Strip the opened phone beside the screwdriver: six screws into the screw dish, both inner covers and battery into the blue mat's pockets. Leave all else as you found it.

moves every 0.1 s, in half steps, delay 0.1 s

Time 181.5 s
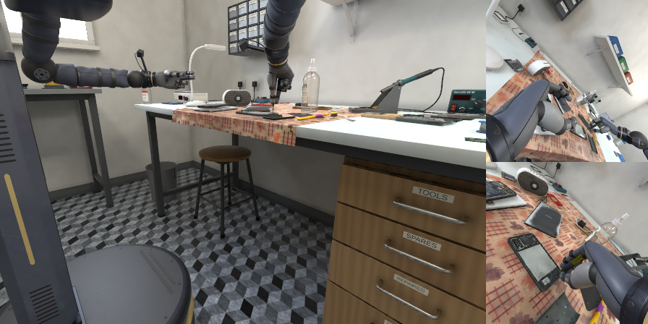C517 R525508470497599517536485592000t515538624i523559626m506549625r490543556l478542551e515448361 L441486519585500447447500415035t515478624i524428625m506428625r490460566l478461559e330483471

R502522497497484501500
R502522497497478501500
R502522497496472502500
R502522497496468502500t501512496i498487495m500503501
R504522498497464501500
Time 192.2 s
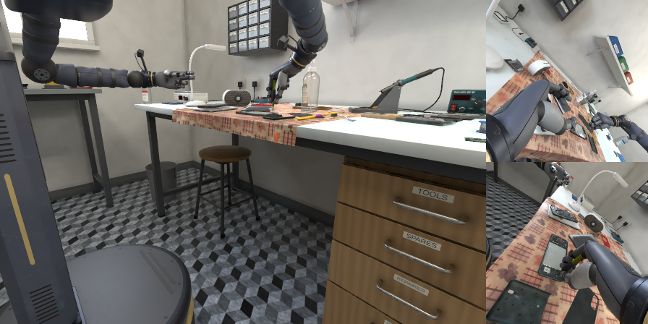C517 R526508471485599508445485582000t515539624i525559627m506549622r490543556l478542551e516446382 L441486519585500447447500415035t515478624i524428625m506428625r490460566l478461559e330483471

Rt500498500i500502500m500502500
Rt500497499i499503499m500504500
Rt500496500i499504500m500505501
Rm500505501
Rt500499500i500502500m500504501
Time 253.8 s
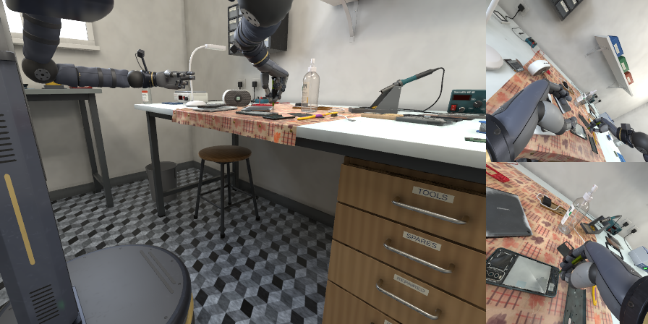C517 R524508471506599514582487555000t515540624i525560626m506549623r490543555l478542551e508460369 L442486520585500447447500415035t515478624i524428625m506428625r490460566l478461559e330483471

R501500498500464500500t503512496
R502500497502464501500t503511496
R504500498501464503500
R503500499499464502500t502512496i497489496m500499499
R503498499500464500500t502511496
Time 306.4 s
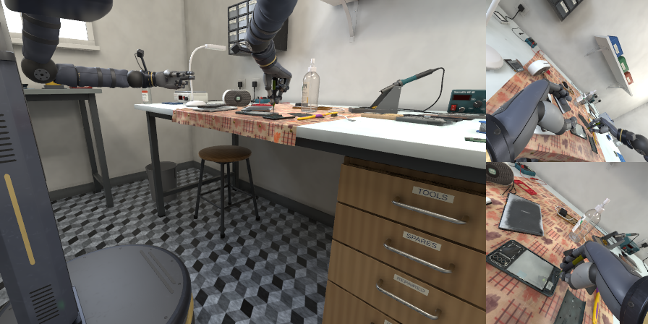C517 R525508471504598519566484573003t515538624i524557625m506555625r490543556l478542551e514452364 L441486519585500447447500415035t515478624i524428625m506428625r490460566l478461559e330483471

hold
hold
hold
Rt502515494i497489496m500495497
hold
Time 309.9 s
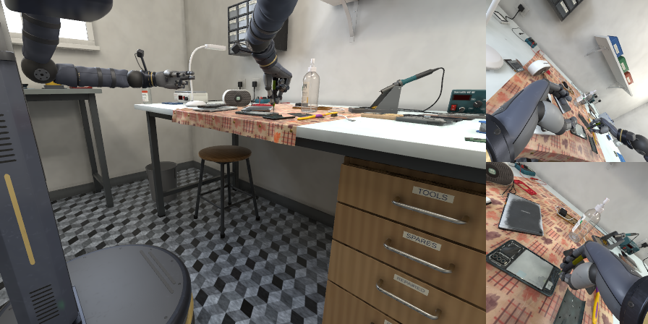C517 R525508471504598519566484573003t515538624i524558626m506555625r490543556l478542551e514452364 L441486519585500447447500415035t515478624i524428625m506428625r490460566l478461559e330483471

hold
hold
hold
hold
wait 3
R501522498
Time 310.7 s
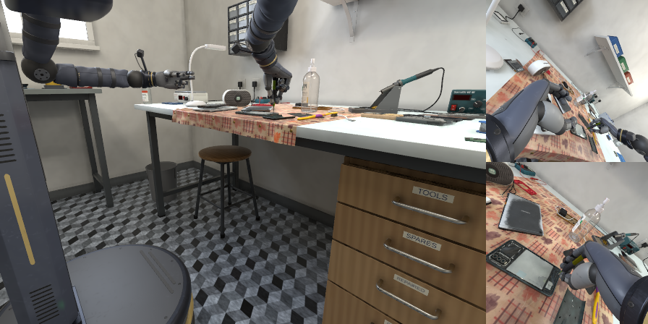C517 R525508471504598519566484573003t515538624i524558626m506555625r490543556l478542551e514452364 L441486519585500447447500415035t515478624i524428625m506428625r490460566l478461559e330483471

hold
hold
hold
hold
hold
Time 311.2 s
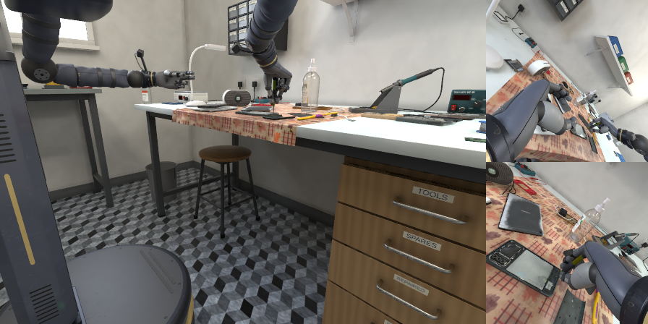C517 R525508471504598519566484573003t516538624i524558626m506555625r490543556l478542551e514452364 L441486519585500447447500415035t515478624i524428625m506428625r490460566l478461559e330483471

hold
hold
hold
hold
hold
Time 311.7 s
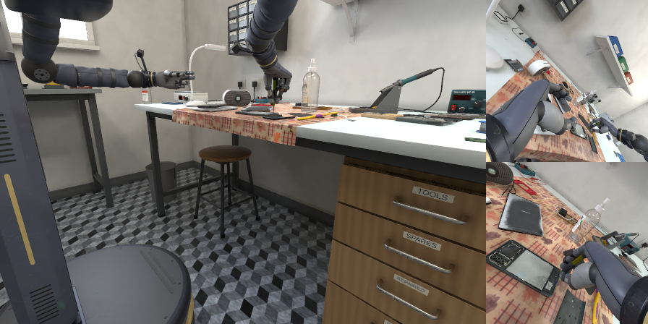C517 R525508471504598519566484573003t516538624i524558626m506555625r490543556l478542551e514452364 L441486519585500447447500415035t515478624i524428625m506428625r490460566l478461559e330483471

hold
Rt501515494i498488495m500497499
hold
hold
hold
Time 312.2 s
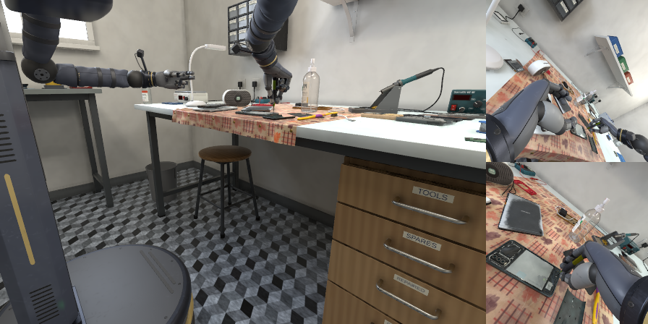C517 R525508471504598519566484573003t515538624i524557625m506555625r490543556l478542551e514452364 L441486519585500447447500415035t515478624i524428625m506428625r490460566l478461559e330483471

hold
R500522493
hold
hold
hold
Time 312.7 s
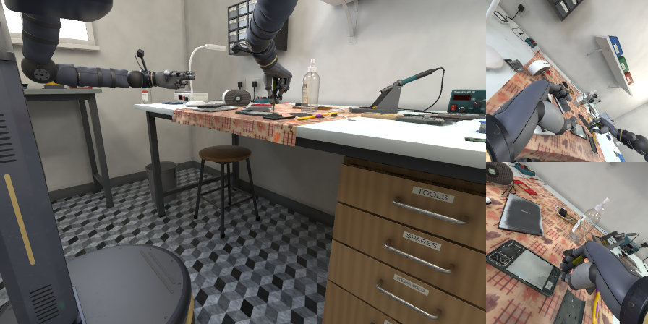C517 R525508471504598519566483573003t515538624i524557625m506555625r490543556l478542551e514452364 L441486520585500447447500415035t515478624i524428625m506428625r490460566l478461559e330483471

Rt503515495m499495498
hold
hold
Rm500497499
hold
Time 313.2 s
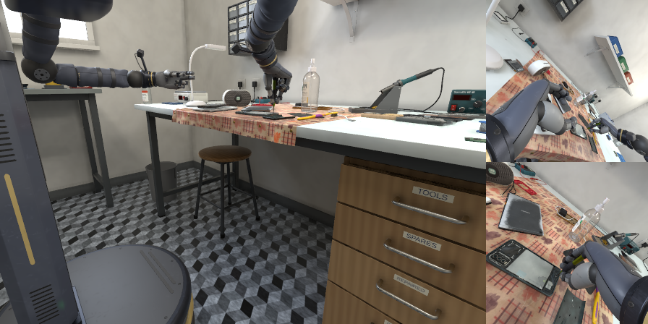C517 R525508471504598519566484573002t514539624i524557625m505554625r490543556l478542551e514452364 L441486519585500447447500415035t515478624i524428625m506428625r490460566l478461559e330483471

hold
hold
hold
hold
hold
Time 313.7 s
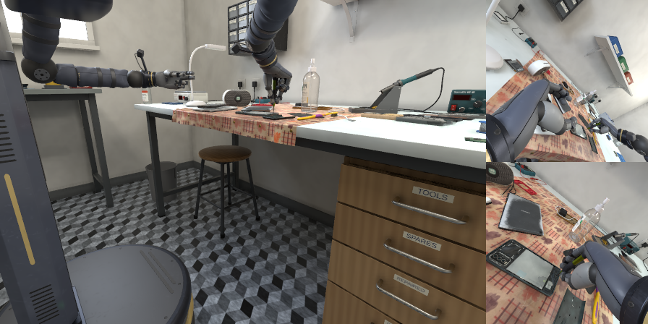C517 R525508471504598519566484573002t514539624i524557625m505554625r490543556l478542551e514452364 L441486519585500447447500415035t515478624i524428625m506428625r490460566l478461559e330483471

hold
hold
R502522497496492502500t505515494
R502522497496484502500
R502522497497482501500
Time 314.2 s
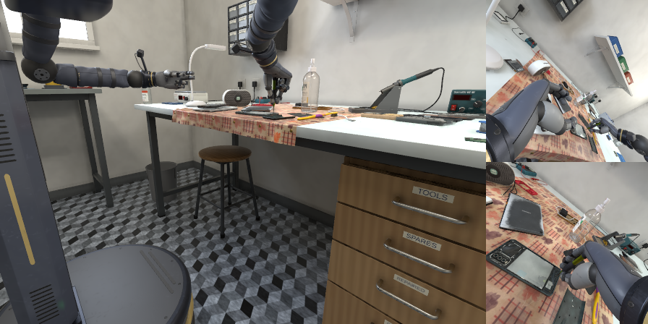C517 R525508471503598519564484575002t514539624i524557625m505554625r490543556l478542551e514451363 L441486519585500447447500415035t515478624i524428625m506428625r490460566l478461559e330483471

R502522497497482501500
R502522497497482501500
R502522497497484501500
R500522496497490501500
Rt503515495i497488495m501499500
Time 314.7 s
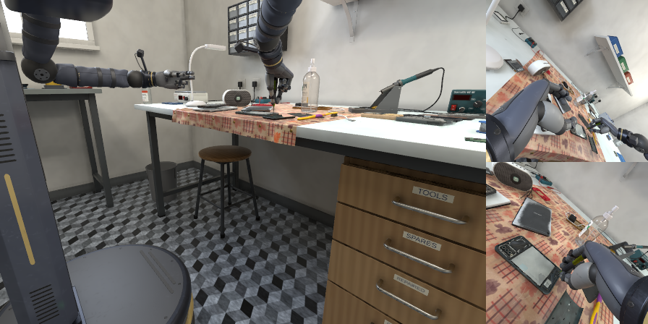C517 R525508471501598519551484585002t515538624i525557625m505553625r490543556l478542551e516448362 L441486519585500447447500415035t515478624i524428625m506428625r490460566l478461559e330483471

hold
hold
hold
R499522497496500502500
hold
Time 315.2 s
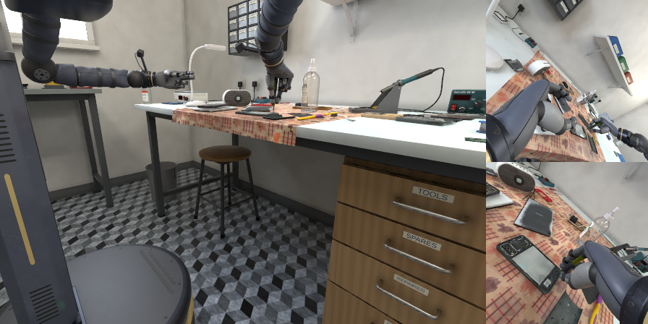C517 R525508470501598519549483585002t515539624i525557625m506554625r490543556l478542551e516447362 L441486519585500447447500415035t515478624i524428625m506428625r490460566l478461559e330483471

hold
hold
hold
R500522496497492501500
R502522497497484501500
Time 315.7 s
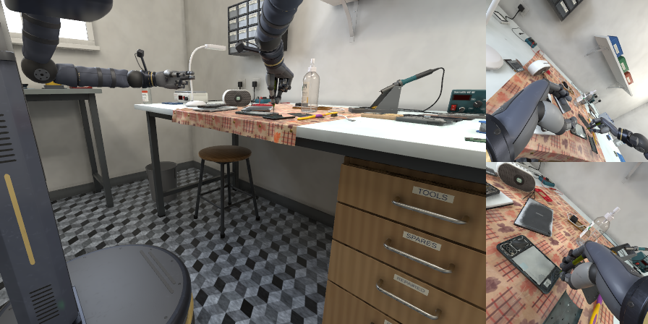C517 R525508470500598518549484586002t515539624i525557625m506554625r490543556l478542551e516447362 L441486519585500447447500415035t515478624i524428625m506428625r490460566l478461559e330483471

R502522497496482502500
R502522497496482502500
R502522497497482501500e509480508
R500522496499482502500
hold
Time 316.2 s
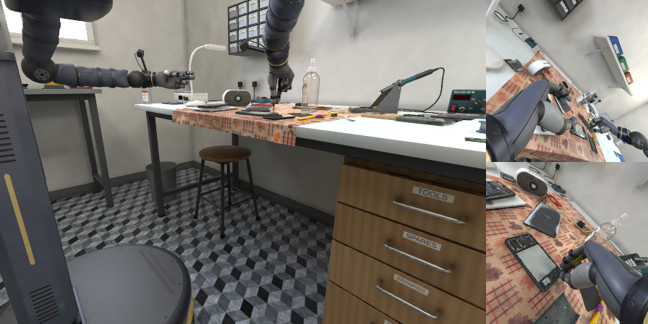C517 R526508470498598518535484592002t516539624i525558625m506553625r490543556l478542551e518442363 L441486519585500447447500415035t515478624i524428625m506428625r490460566l478461559e330483471

hold
R499522497
hold
hold
hold
